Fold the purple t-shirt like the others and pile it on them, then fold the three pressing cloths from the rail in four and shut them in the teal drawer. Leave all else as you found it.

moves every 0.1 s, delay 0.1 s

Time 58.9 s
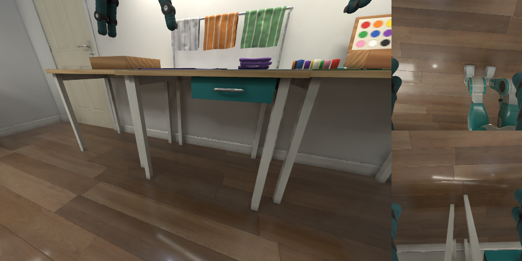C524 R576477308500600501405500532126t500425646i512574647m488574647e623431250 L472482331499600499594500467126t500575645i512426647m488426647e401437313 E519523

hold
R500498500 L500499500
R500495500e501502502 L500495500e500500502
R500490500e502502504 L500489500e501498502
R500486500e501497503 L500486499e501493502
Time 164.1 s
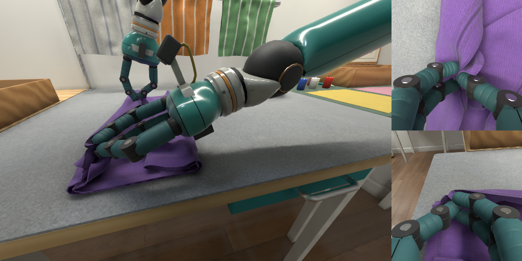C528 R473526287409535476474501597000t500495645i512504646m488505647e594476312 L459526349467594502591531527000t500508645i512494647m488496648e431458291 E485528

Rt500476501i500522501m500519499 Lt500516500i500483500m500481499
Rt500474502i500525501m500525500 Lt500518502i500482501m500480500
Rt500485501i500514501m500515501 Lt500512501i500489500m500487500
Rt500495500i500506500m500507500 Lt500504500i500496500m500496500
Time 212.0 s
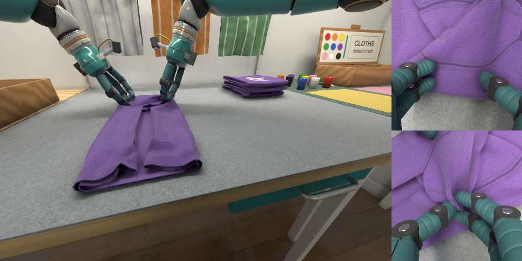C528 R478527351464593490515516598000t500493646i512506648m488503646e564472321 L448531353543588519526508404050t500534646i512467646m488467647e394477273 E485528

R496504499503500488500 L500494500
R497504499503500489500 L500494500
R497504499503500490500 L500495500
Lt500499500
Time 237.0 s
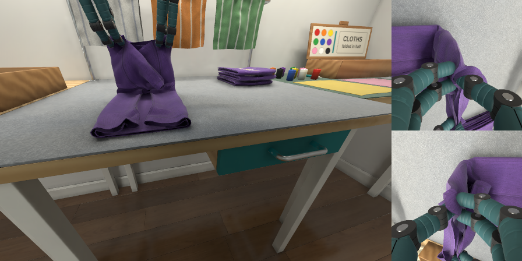C528 R479492357474590536523542412000t500493645i512507644m488506647e565460323 L452493349504590544477458588000t500505645i512490645m488493647e394457277 E485528

R496499516 L495500516 B484500500
R496500516 L496500516 B484500500
R496500516 L496499516 B484500500
R496500515 L495499515 B484500500
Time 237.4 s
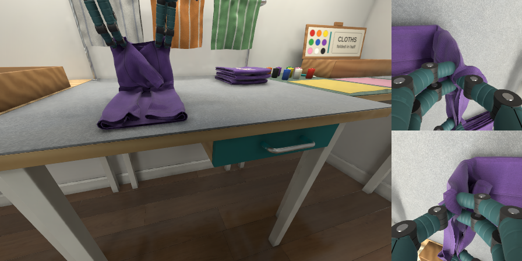C528 R477492364474590536523542412000t500493645i512507644m488506647e562460324 L450493357504590544477458588000t500505645i512490645m488493647e397458279 E485528

R496500514 L496499514 B485500500
R496500514 L497500514 B486500500
R497500513 L497500513 B487500500
R497500512 L496500512 B488500500
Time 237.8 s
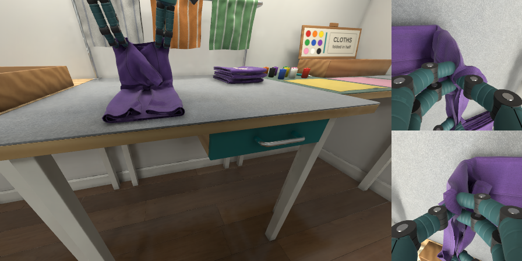C528 R476492370474590536523542412000t500493645i512507644m488506647e558459324 L449493363504590544477458588000t500505645i512490645m488493647e400458281 E485528

R497500511 L497500510 B489500500
R498500510 L497500510 B490500500
R498500509 L497500509 B492500500
R498499508 L498500507 B493500500
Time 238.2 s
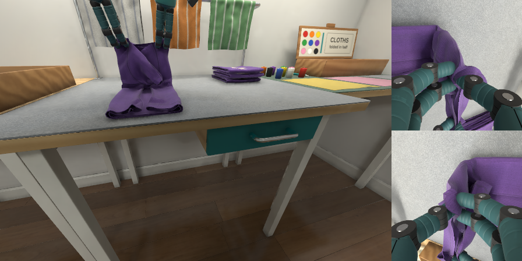C528 R474492375474590536523542412000t500493645i512507644m488506647e556459324 L448493367504590544477458588000t500505645i512490645m488493647e402458283 E485528

R498500507 L498501506 B494500500
R499500505 L498500505 B495500500
R499500503 L499499504 B496500500
L500500503 B497500500
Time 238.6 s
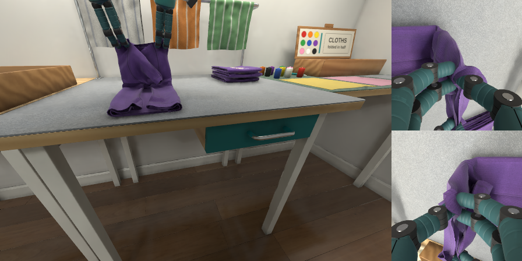C528 R474492377474590536523542412000t500493645i512507644m488506647e554459324 L447493369504589544477458588000t500505645i512490645m488493647e403457283 E485528

R500500502
R500500501
hold
hold
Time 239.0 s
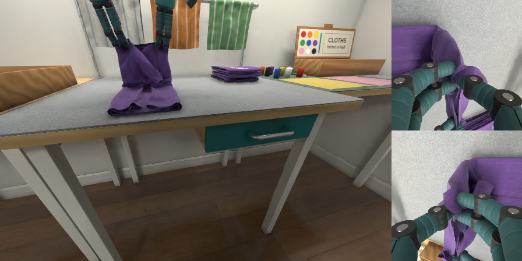C528 R474492377474590536523542412000t500493645i512507644m488506647e554459324 L447493369504589544477458587000t500505645i512490645m488493647e404457283 E485528

hold
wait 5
R502503494502500501500 L501503494502500501500
R503506488505500501500 L503507488505500501500
R505508484506500501500 L504509484506500501500
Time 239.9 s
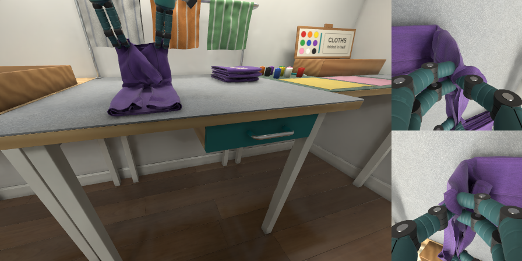C528 R474493375474589538523544413000t500493645i512507644m488506647e557460324 L447494368503588547477455586000t500505645i512490645m488493647e401459282 E485528

R504509482506500502500 L504510482506500502500
R505512481507500502500 L504511481507500502500
R506513480508500502500 L504512480507500502500
R506513478508500502500 L505513478508500502500m500523488
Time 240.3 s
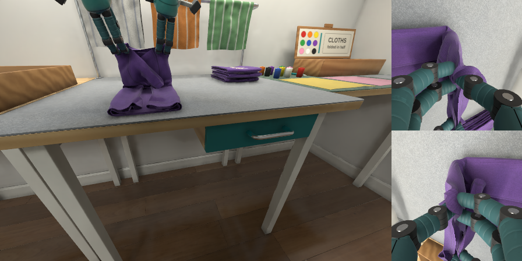C528 R476497368471583547522554418000t500493645i512507644m488506647e565464323 L449498360501583555478446581000t500505645i512490645m488493647e394462277 E485528

R507515476509500502500 L506514476509500502500
R507515476509500503500 L506516476508500502500
R507515477508500503500 L506516477508500502500
R507515478508500502500 L506515478508500502500
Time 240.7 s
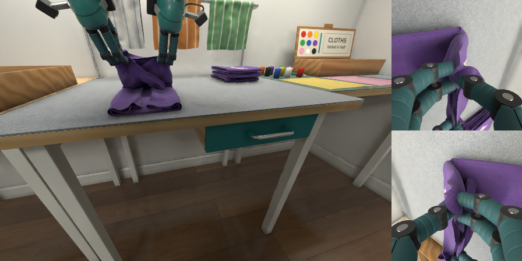C528 R479503358468575558519565426000t500493645i512507644m488505646e572470322 L452504350499575566480435574000t500505645i512491645m488493647e388467273 E485528

R506514479507500501500 L506514479507500502500
R505513481506500502500 L505513481506500502500e497508496
R504512484506500502500 L504512483506500502500
R504511485506500501500 L504510485506500502500
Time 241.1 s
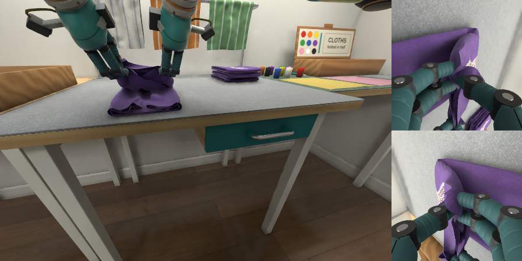C528 R481509349466568565517573434000t500493645i512507644m488505646e575475321 L454510341497568574482427566000t500505645i512491645m488493647e387472270 E485528

R503509487505500501500 L503510487504500501500
R502506492 L502506493502500501500
L501502498
hold
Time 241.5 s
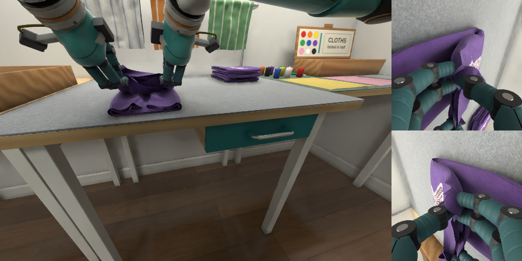C528 R482512345465563569516577438000t500493645i512507644m488505646e576477321 L455513337496564577484424562000t500505645i512491645m488493647e387474270 E485528

hold
hold
R502502495502500500500 L501503495502500500500
R504505490504500501500 L502505489504500501500
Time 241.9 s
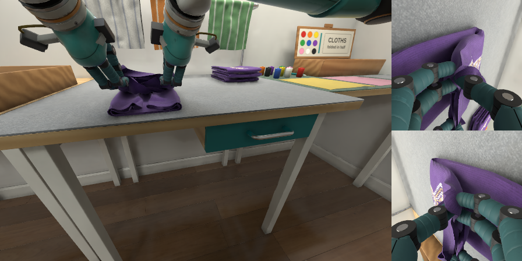C528 R482512344465563570516577439000t500493645i512507644m488505646e576478320 L455513336496563578484423562000t500505645i512491645m488493647e386475270 E485528

R505507486505500502500 L503507485506500502500
R505507484506500502500 L504507484507499502500e501509500
R505507485506500501500 L504508484506499502500e501507501
R503506488505500501500 L503506488504500501500e502503501
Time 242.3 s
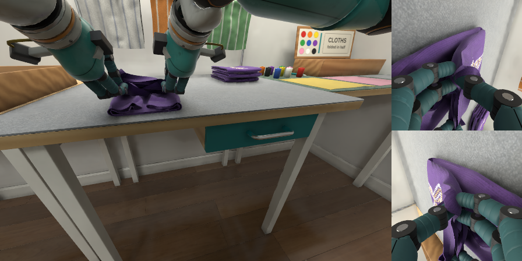C528 R485515338464556575515582445000t500493645i512507644m488505646e576482319 L457516330494555583485417554000t500505645i512491645m488493647e387479270 E485528

R502504493 L501504493502500501500e501500501
R501501498501500500500 Le501498501
hold
hold
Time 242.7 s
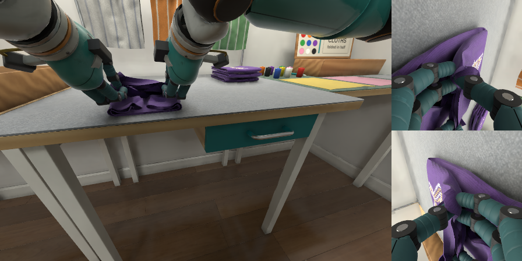C528 R485516336463554576514584447000t500493645i512507644m488505646e576484319 L457517328493554584486416553000t500505645i512491645m488493647e387479270 E485528

hold
R501500498499500500500 L501500498499500499500
R501499496497500499500 L501499497497500499500
R502498495496500499500 L501498496497500499500
R501498496497500499500 L500498497497500499500
